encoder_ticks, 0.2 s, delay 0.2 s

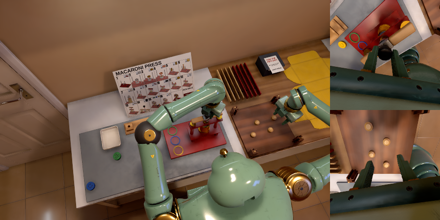R joints 131 86 -108 122 -124 121 -109, 386 -408 181, 0 0 -100, -97 -23 0, 50. L joints 131 1 -97 80 154 -108 61, 461 -55 282, 1 0 -100, -77 -64 0, 28. Torso joints 253. Base. Camera 75 193 1240, 43 -6 -90, -26 -96 -5
3534,3030,814,3436,634,3426,811,50,3533,2063,941,2955,3801,816,2741,28,253,0,0,2048

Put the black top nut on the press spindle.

3534,3031,814,3438,634,3428,812,50,3426,2067,1075,2955,3762,663,2309,15,253,0,0,2048
